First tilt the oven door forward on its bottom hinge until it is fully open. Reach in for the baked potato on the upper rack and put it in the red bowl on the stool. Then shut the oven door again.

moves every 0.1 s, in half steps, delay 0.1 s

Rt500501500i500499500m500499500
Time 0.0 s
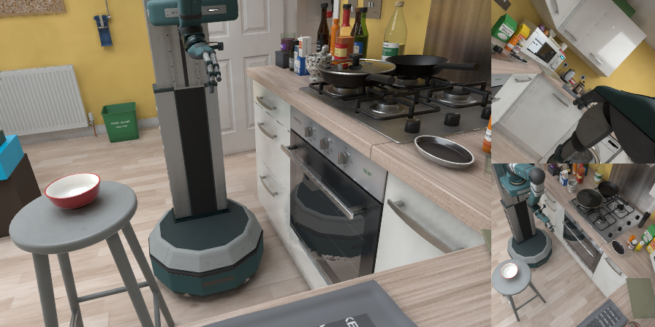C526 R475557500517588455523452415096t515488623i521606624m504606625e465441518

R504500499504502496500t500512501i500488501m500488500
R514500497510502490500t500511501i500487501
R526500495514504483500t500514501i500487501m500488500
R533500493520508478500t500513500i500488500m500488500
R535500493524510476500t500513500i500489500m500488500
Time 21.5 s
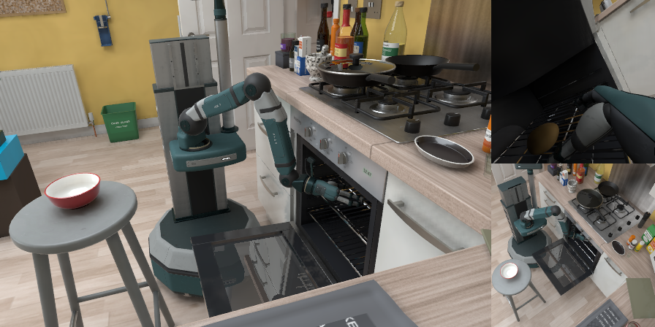C526 R588667521595528514517492402096t515490624i521602626m504603625e507575556

Re482508510
Re482508510
R500500500e482510510
Re480510511
Re483510511
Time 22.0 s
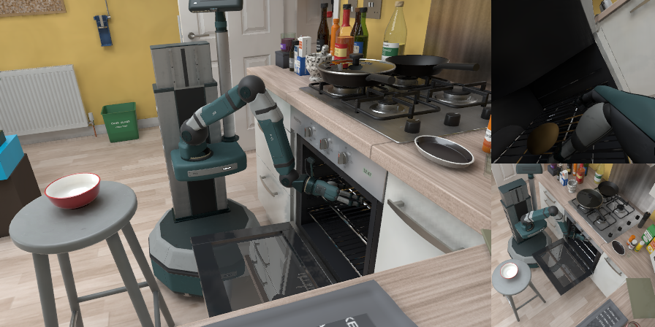C526 R588667521595528514517492402096t515490624i521602626m504603625e502577559

Re486508508
Re490506507
Re491506506
R500502500
R500502500e494504503
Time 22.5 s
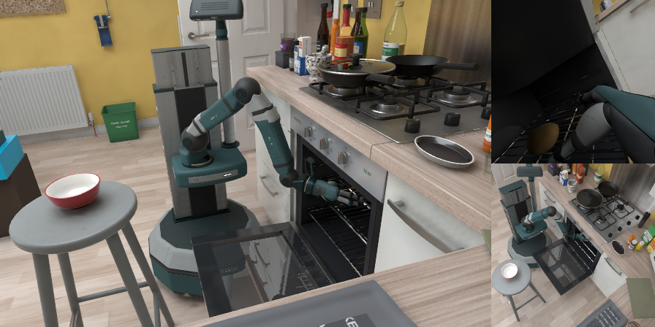C526 R588667521595528514517492402096t515490624i521602626m504603625e498579561

Re494504503
hold
hold
hold
hold
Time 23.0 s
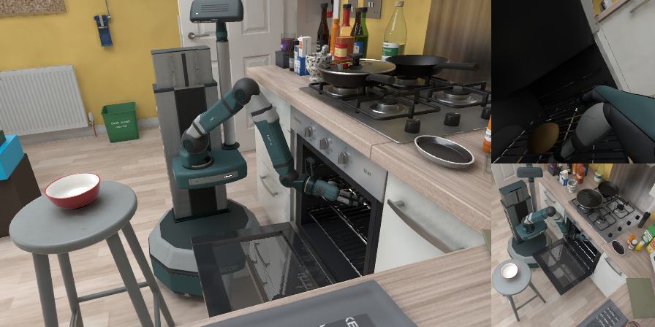C526 R588667521595528514517492402096t515490624i521602626m504603625e497580561

R515502510500498500500t500504501m500499500
R535504519500494500500t500512503i500496501m500496500
R548506523500492500500t500505501i500499500m500499500
R555506522500492500500t500512502i500495501m500496500
R556508517500494500500t500498499i500504499m500499500
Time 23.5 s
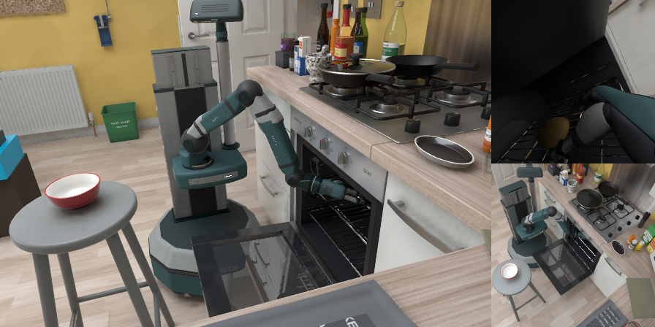C526 R596668525594528518521492403086t516498626i521597627m504601625e500582562

R552508513500494500500t500506501i500501500m500496500
R540506509500496500500t499492498i500506498m500501500
R525504506
R511502503500498500500
R504500501t500497499
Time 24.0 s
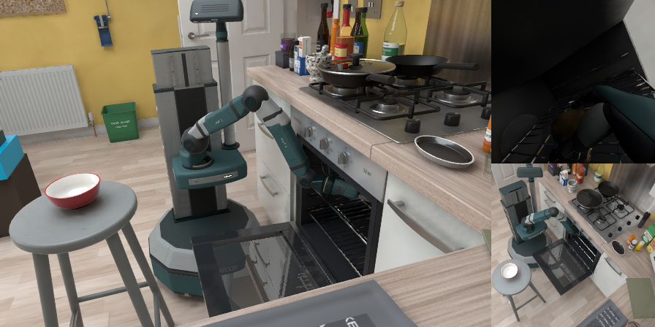C526 R607670528594528522525492404088t515495625i521597627m504600625e505587564

hold
hold
Rt500507500i500503498m500494500
Rt500513500i500496498m500488500
Rt500513500m500488500
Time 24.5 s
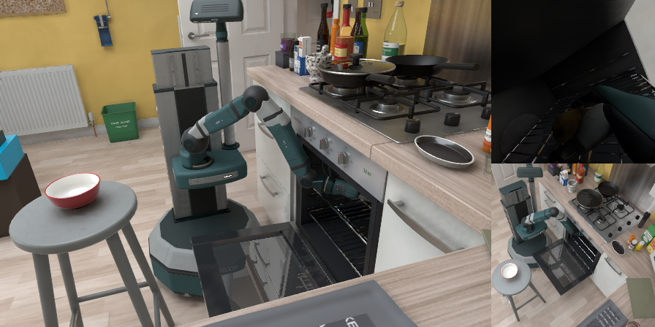C526 R607670528594528522525492404084t515497624i521596627m504597625e506587564

Rt500512500i501496498m500488500
Rt500512500i501493499m500496500
Rt500512500i500488500m500502500
Rt500511500i500488500m500505500
Rt500497500i500488500
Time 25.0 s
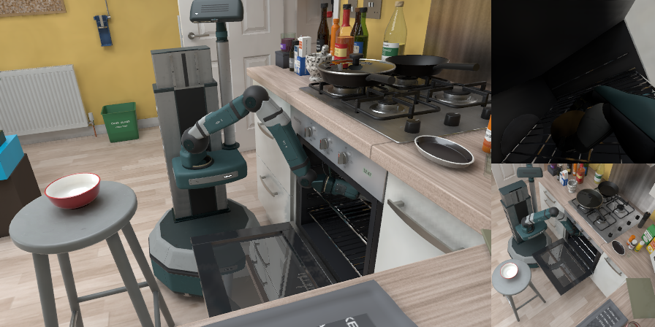C526 R607670528594528522525492404055t515516624i521583625m504588625e506587564

Rt500501500i500499500m500497500
Rt501509499i499495500m500494500
Rt501520497i499493499m500491499
Rt501520496i499490499m500493499
Rt501520496i500487498m500492499
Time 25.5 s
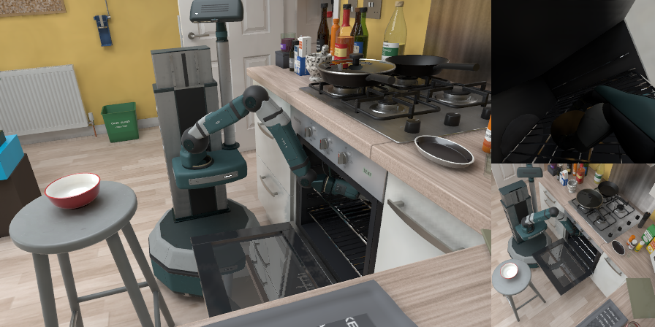C526 R607670528594528522525492404051t516517624i521581626m504585625e506587564

R499496499i500486498
R497492497t500519496m500492499
R494486497500500500500i499488498
R493484499
R496488499500500500500
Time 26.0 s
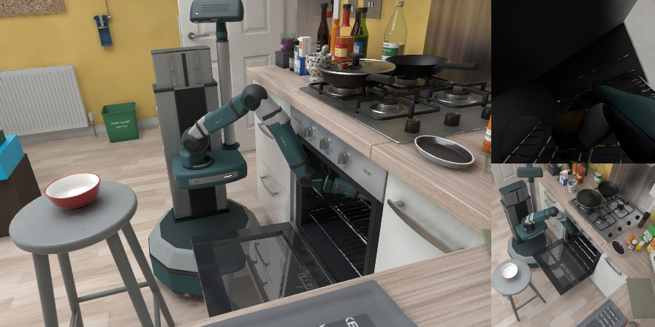C526 R607668527594528522525492403049t514518624i522579625m503585625e505586564

hold
hold
hold
R490494498
R482490496500502500500
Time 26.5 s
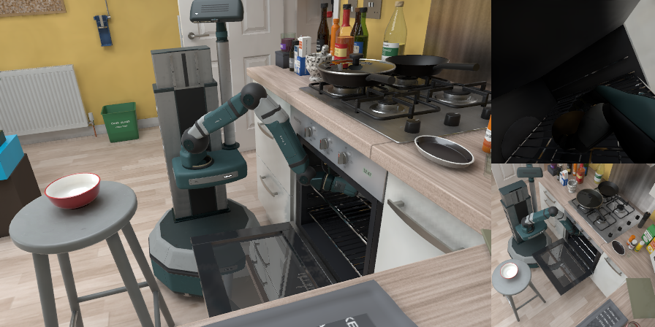C526 R606667527594528521525492403049t514518624i522579625m503585625e504585564

R472490491500504500500
R468494490500504500500
R479496493
hold
R500500500t503519496i499489499m501491499
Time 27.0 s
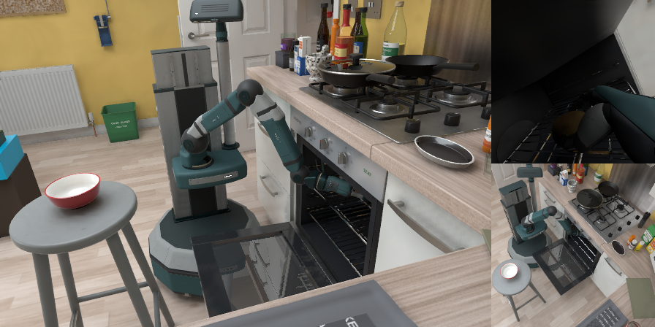C526 R600665525594528519522492403049t514518624i522579625m503585625e501582564

hold
R496500499
R476498493500502500500
R452498485500506500500
R428496478500510500500
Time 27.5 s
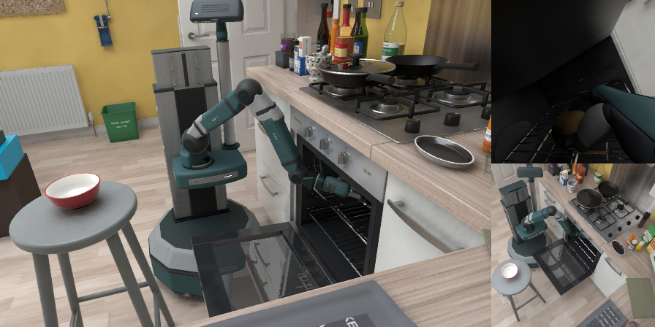C526 R596665524594528518521492403049t515518624i522579625m503585625e500581563

R413498471501512501500
R403496469501514501500
R401498468500514500500
R401498468500516500500
R401496468500516500500
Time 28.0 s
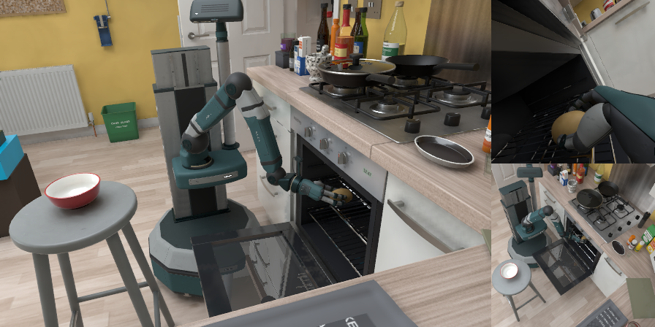C526 R572665516596529506509492401049t515518624i522579625m504585625e491574561

R401490468501518501500
R403486464501518501500
R404480460501520504500
R404472457503520506500
R406462455501520507500
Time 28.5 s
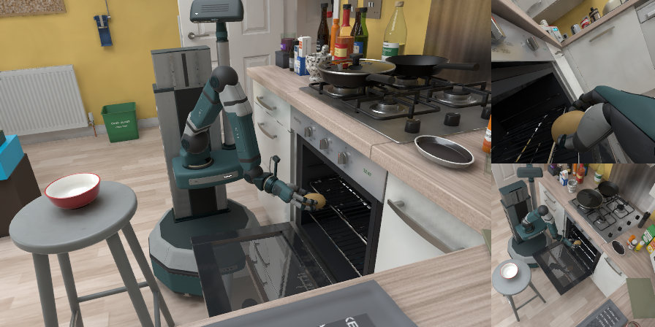C526 R546661506595531491492494401049t515518624i522579625m504585625e479567559

R409456452503520509500
R410452451503522509500
R411450450504522507500
R411452450506522509500
R409452450506522509500
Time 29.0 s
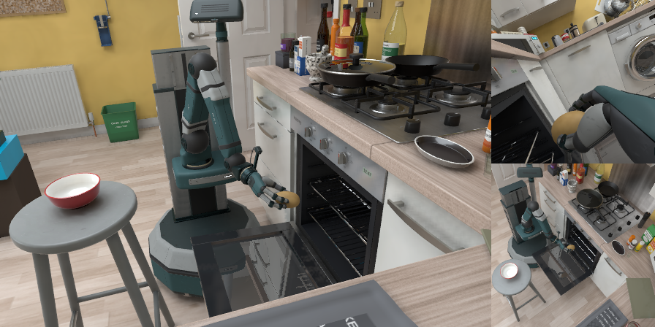C526 R522649493589538474474495404049t515518624i522579625m504585625e460557567

R409452450506522509500
R409450450506522509500
R407450451506522509500
R406450452504522510500
R406450455506522511500
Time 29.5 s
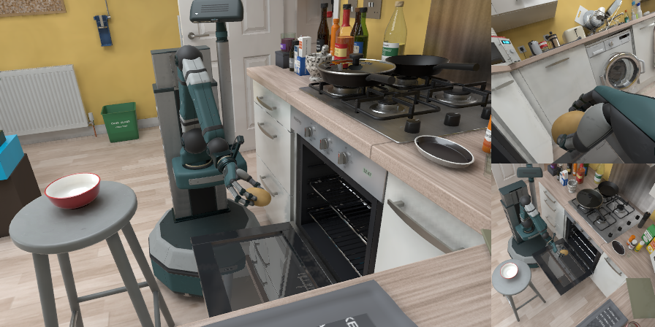C526 R499637480579546459455497411048t515518624i522579625m504585625e447552581

R403450458507522510500
R403450461507520510500
R401450462508520511500
R400450467508520511500
R398448471510518513500
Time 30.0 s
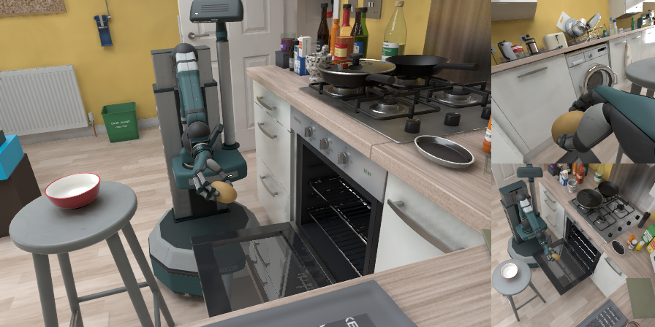C526 R474624469566556450440498420048t515518624i522579625m504585625e442551592

R397448475511518514500
R396450479511516514500
R394450483511516514500t500519496i498489498m502492499
R394450486514514514500
R393450493515514516500
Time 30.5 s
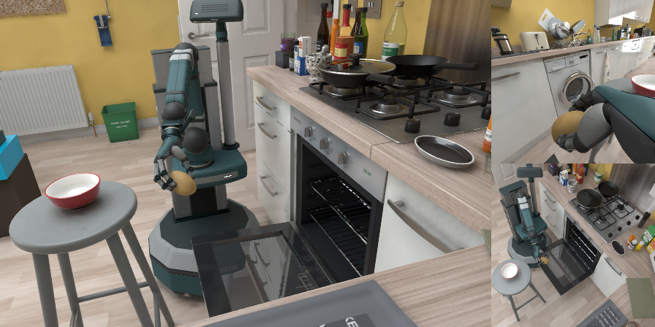C526 R447612463551569448429498429048t515518624i521579625m504585625e442551597

R393452499515512516500
R394452500517510514500
R394454500517510514500
R392460502515510513500
R392466502517508511500
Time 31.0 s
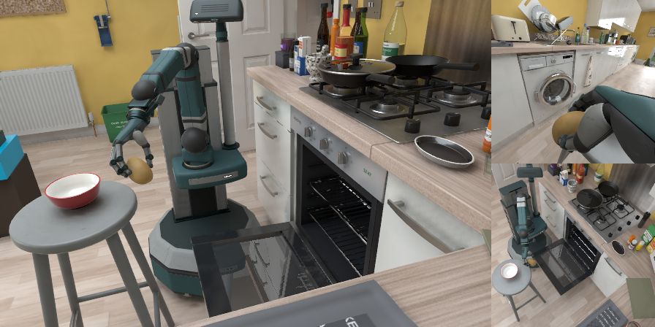C526 R420600463536582455423499436048t514518624i521579625m505585625e442551594

R395476502515508510500
R395486502513508510500t503519496
R397494503513508510500
R401504502511506509500
R404510502510506507500
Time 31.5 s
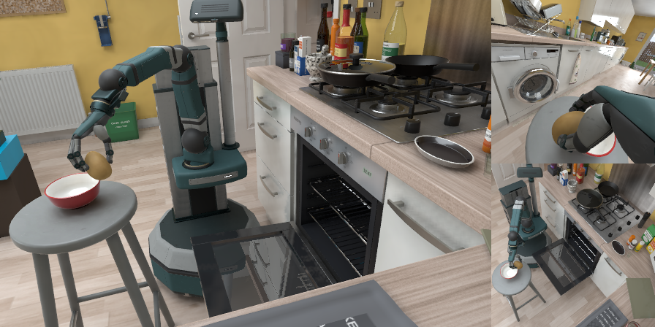C526 R393597463526590464419500442048t515518624i521579625m505585625e438551584

R409512502510506507500
R426510502508504506500
R450506504
R473502504
R489500503501500501500
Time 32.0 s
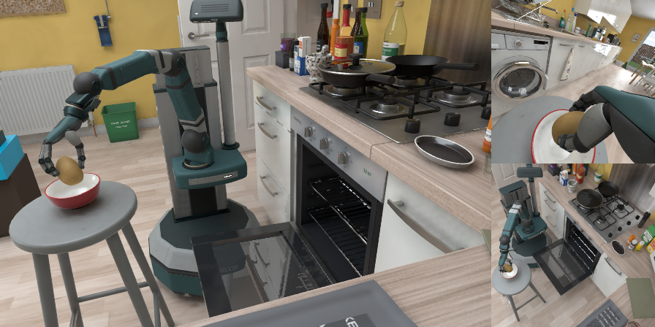C526 R375599463520593469417500445048t515518624i521579625m505585625e431553575

hold
hold
R501512501
R503528500
R503544500
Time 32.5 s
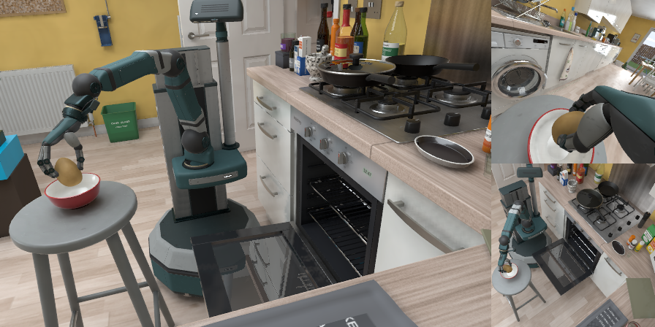C526 R374601464520593470417500445048t515518624i521579625m505585625e431553575

R504552501
R504548501
R503540500
R501526501
R501514501
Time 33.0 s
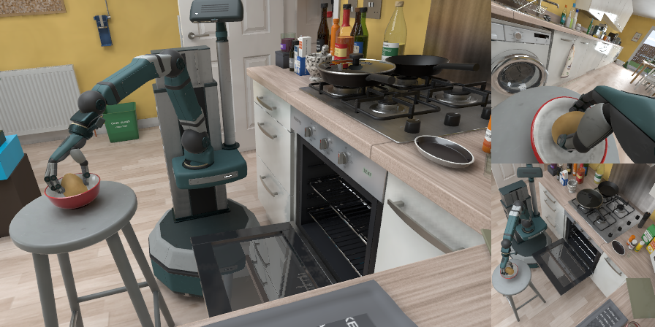C526 R375614464520593470417500444048t515518624i521579625m505585625e431554574

R500506500
hold
hold
R500500500500500500500t501514497i500492499m500494499
R500498500t500505500i500497500m500498500
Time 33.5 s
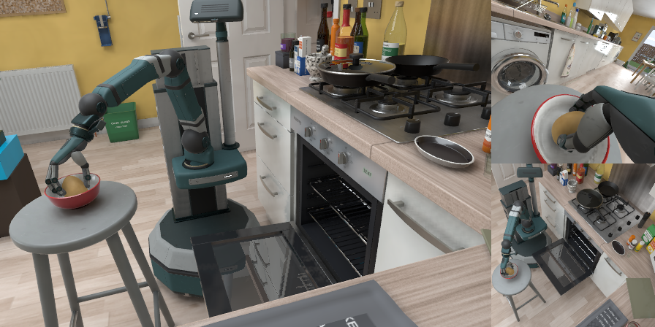C526 R375615464520593470417500444048t515518624i521579625m505584625e431554574

R500496500t500499500i500501500m500501500
R499492501t500497500i500503500m500503500
R497476503t500496500i500506500m500505500
R496458507500502500500t500481500i500516500m500517500
R497436511501502499500t500481500i500516500m500514500
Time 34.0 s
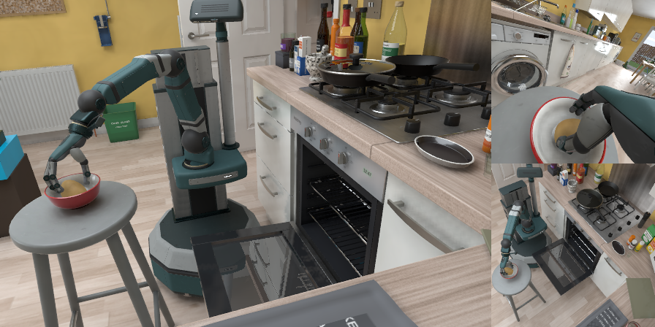C526 R375611464520593470417500445057t515514624i521583625m504589625e431553574

R504422516503502497500m500506500
R537434520503500494500
R571460523503498492500
R592482522502494490500
R600496522503492489500
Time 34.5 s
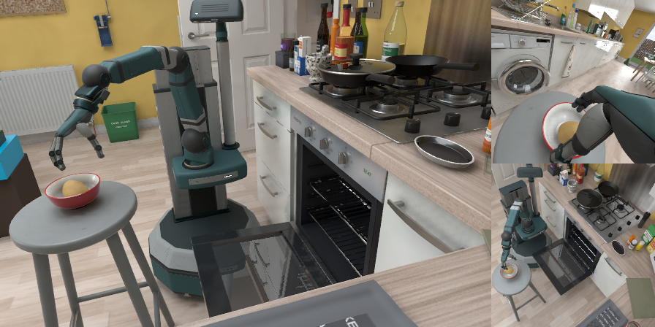C526 R385596469525593471417505444086t515496624i521597625m504598626e435552580

R607504521503492489500
R607508521504492487500
R607518521506494486500
R606528519507496485500
R600542519507500482500
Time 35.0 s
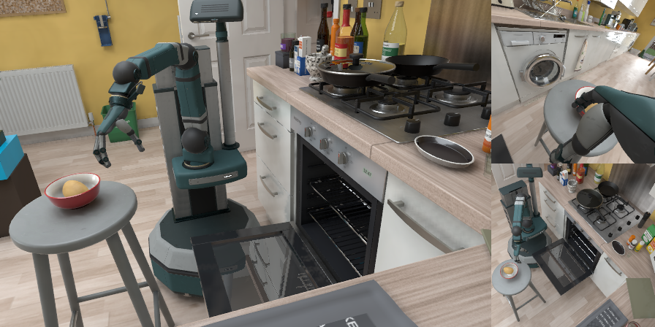C526 R412598476536590476422516440086t515496624i521597625m504598626e441551592

R595554519507504482500
R588566518509508480500
R579576518510512479500
R568584515510516479500
R561590516511520480500
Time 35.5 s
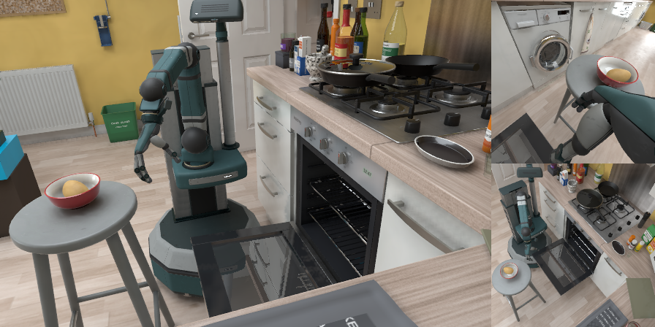C526 R435615482550584480422534448086t515496624i521597625m504598626e442551598

R556594515513520482500
R551596515514520483500
R545598512511518486500
R539600512511516489500
R532602510511514492500
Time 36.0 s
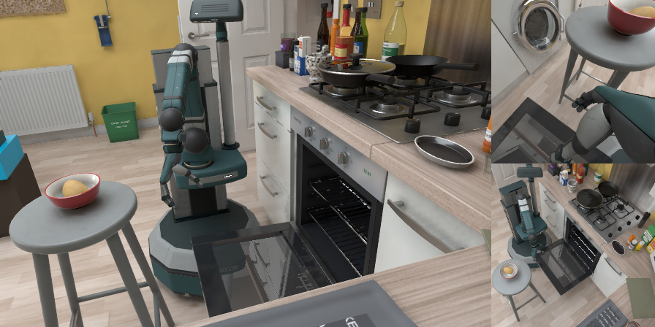C526 R449641485559578479421551467086t515496624i521597625m504598626e442551592

R524604507509510494500
R516606504507508496500
R508606503506506497500
R501606501506502500500
R496606499506500500500
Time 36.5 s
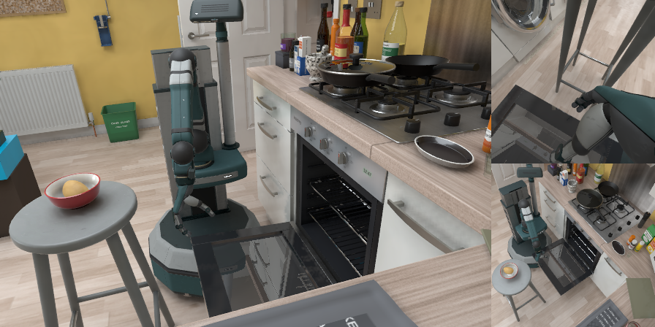C526 R454670487561577480421557477086t515496624i521597625m504598626e442553574

R490606496504500501500
R487606496501498501500
R486606497501498501500
R486604497504498501500
R486600497
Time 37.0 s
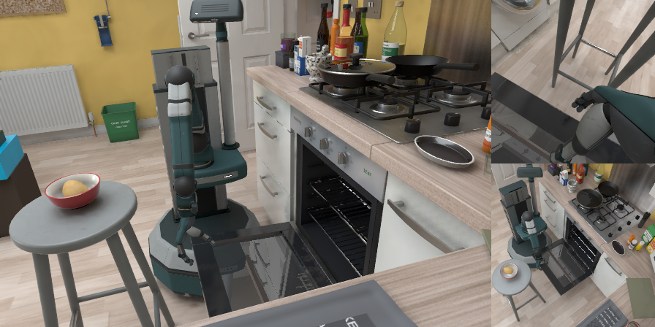C526 R452699486560578485421557478086t515496624i521597625m504598626e442563548

R489594497501498501500
R492586500
R494580500
R501574501
R508566503
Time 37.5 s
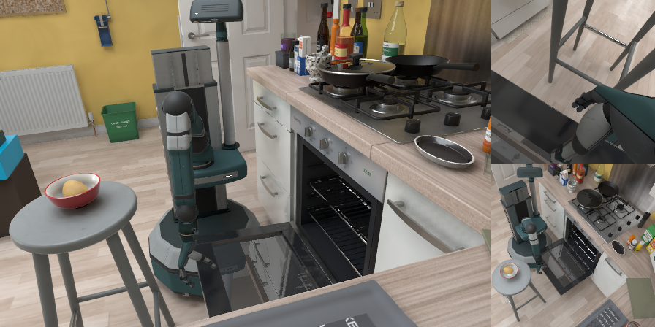C526 R450723486560579487420557478086t515496624i521597625m504598626e442580528

R524544507499502499500
R538520510500502497500
R537506512500500497500
R527502507
R514500503
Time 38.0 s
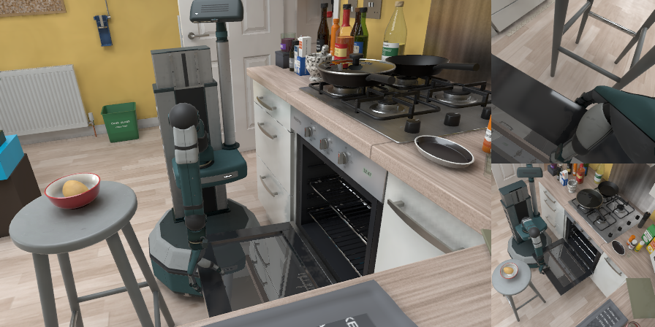C526 R458732488561578486421558478086t515496624i521597625m504598626e446588522

hold
R501500501
hold
R500498500
R503486500
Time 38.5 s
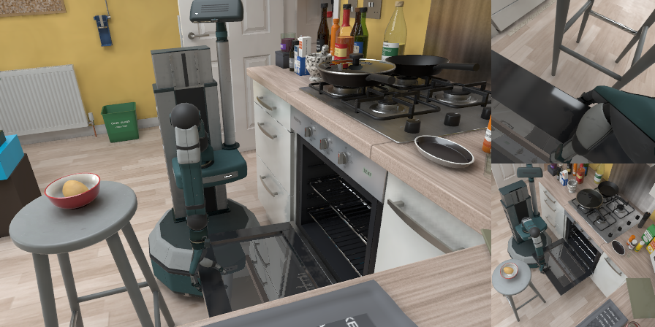C526 R459732488562578486422558478086t515496624i521598625m504598626e448588522

R504470501
R507452501
R508436503500500500500i500494502
R511422503i500491503
R514412503500500500500i500488503
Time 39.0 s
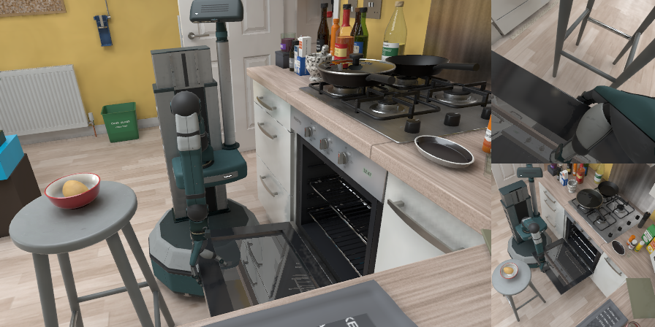C526 R460720489562577486422559479090t515496624i522606623m504598626e448580528

R518402504499500499500i499486503
R525394506i499484503
R531392509500500497500i499485503
R537392509i500485503
R542396512499500496500
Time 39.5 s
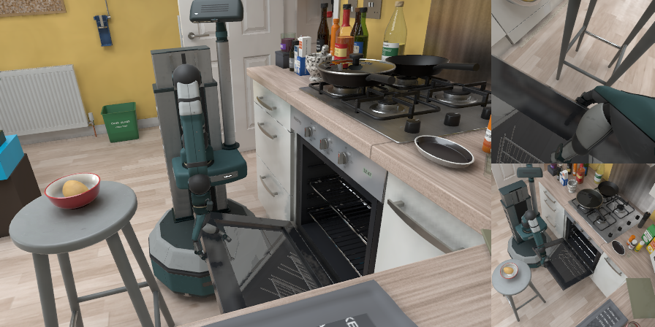C526 R466694490563576485423560479087t515496624i521599625m504598626e448563550

R547398513499502496500i500489502
R552400513499502496500
R559402515499500496500i499493501
R562404518499500493500i499495501
R565408518499502493500i499496500
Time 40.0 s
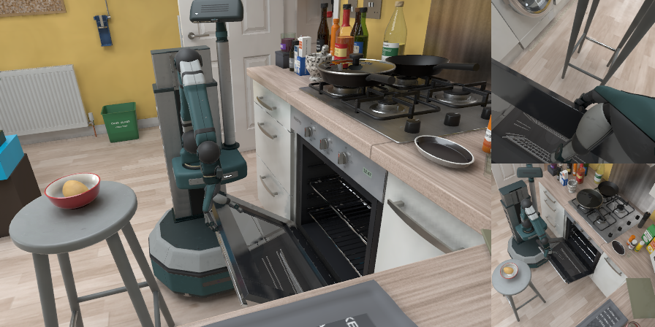C526 R479667494566573483425563480084t515496624i521593626m504598626e447553573

R571412518499502493500i500497500
R573416520501500493500i500497500
R578420522501500493500i500497501
R580424522500500492500i500496501
R585430523500500492500
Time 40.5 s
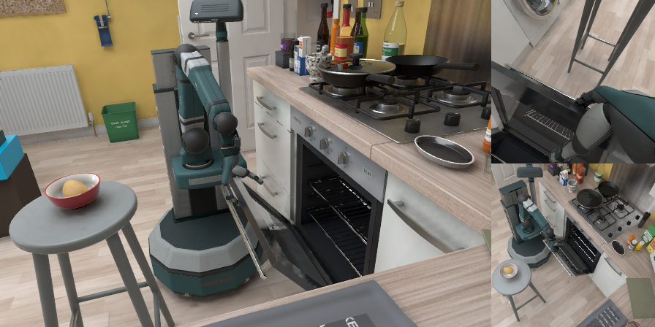C526 R497645499570569482429568481087t515496624i521597626m504599626e444551587

R587434523500500492500
R589440525501500493500m500497500
R580448525501500493500m500496499
R537472514497500494500
R486498503496502496500i501495500
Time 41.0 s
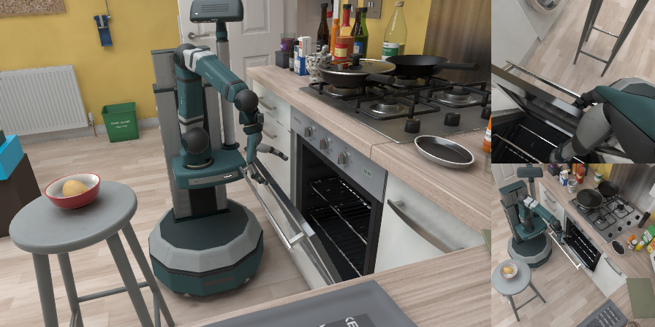C526 R518629504575564482434573482086t515496624i521595626m504598625e445551589

R453516493497504500500i501501499
R436524487496504501500i500504499m500501501
R429528482494504503500i500505500
R429530482496504504500
R439540484496504504500
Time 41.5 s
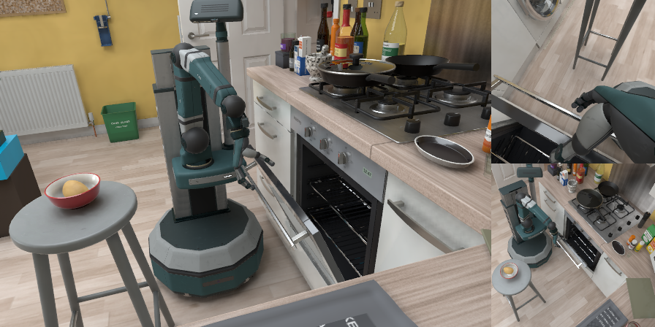C526 R504634501574563477433572481086t515496624i521597626m504597625e441551593

R453546487496504501500
R487552496499504499500
R518550504500502497500
R545530512501500496500
R563504516501500493500
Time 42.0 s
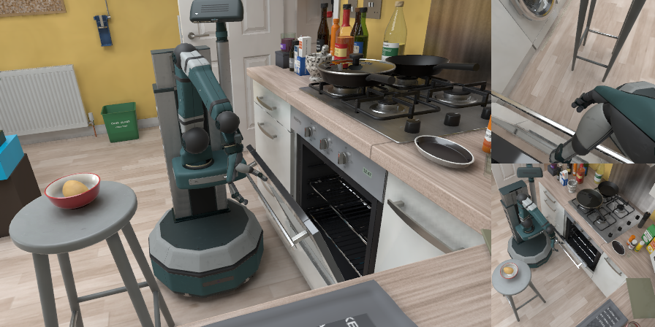C526 R501647501574562474433572481086t515496624i521597626m504597626e443551590

R575486519504498493500
R580476522504498493500t499493499
R585476521504496493500t499492499
R587476523504496496500t499490499
R585480523504496496500t499490498
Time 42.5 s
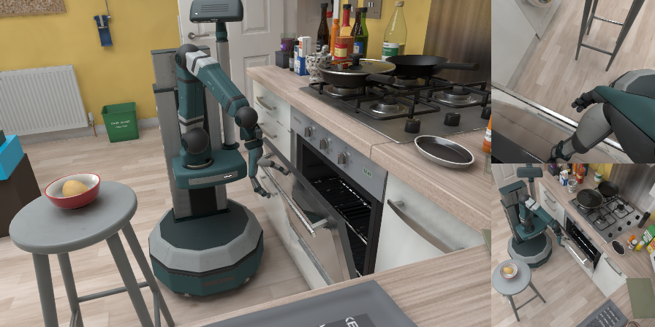C526 R521643506578559477437576483081t516501625i521597626m504597626e446551587

R578484522503496494500t499489498
R569488519501496496500t499490497
R562490518503496497500t498490498
R552494516t499493498
R544496513501498499500t499497499
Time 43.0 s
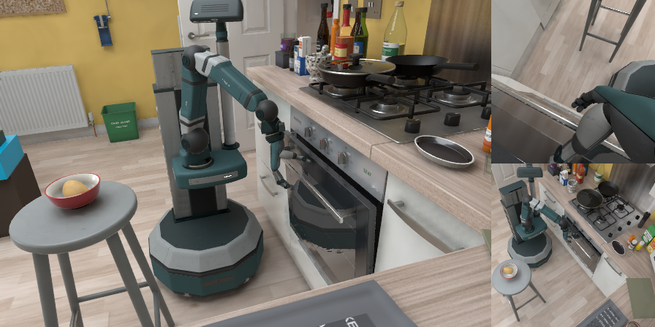C526 R539639511580557482440579484091t515491623i521597626m504597626e453552583

R532498510501498499500t500504501
R521498507t501506502
R511500506t501506502
Rt501504501
Rt500502500
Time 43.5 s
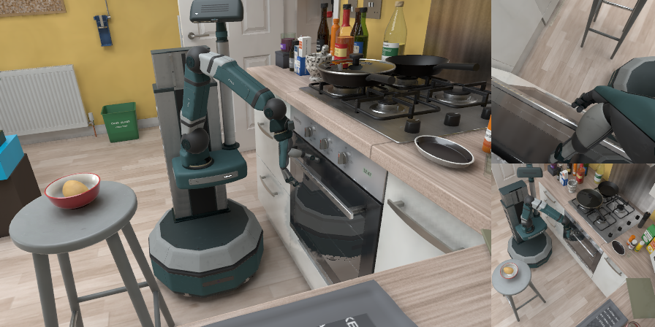C526 R545639513581557483441579484087t515495625i521597626m504597626e456553581

hold
R497498500
R484490496
R466478491499502501500
R448468487497502503500
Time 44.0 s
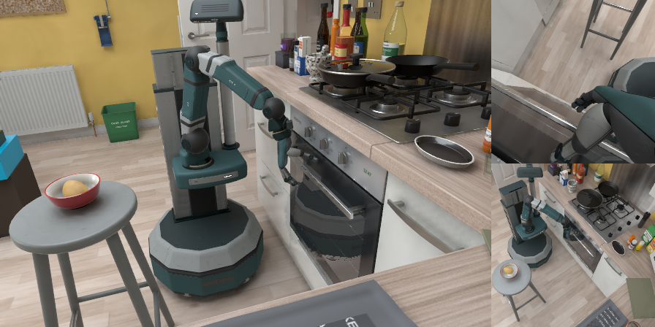C526 R543637512580557483441579484086t515496625i521597626m504597626e455553581

R435462482497504503500
R429458482497504503500
R431458481497504503500
R444468483497504503500
R462478487
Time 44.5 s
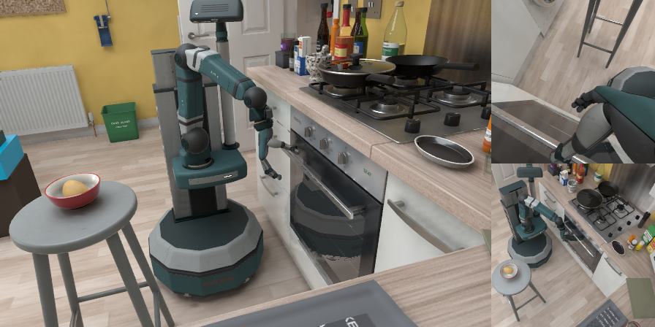C526 R526627508579558478439577484086t515496625i521597626m504597626e445551589

R480488491
hold
R497500497500500500500
hold
hold
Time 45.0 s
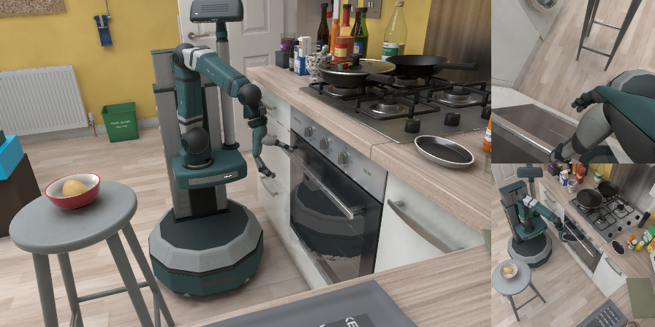C526 R522625506578558477438577483086t515496625i521597626m504597626e443551591

hold
hold
hold
hold
hold
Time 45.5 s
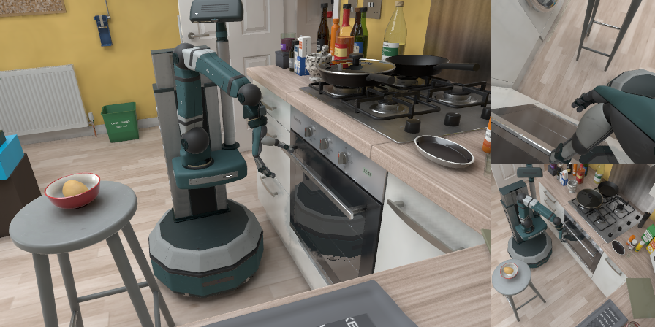C526 R522625506578558477438577483086t515496625i521597626m504597626e443551591

hold
hold
hold
hold
hold
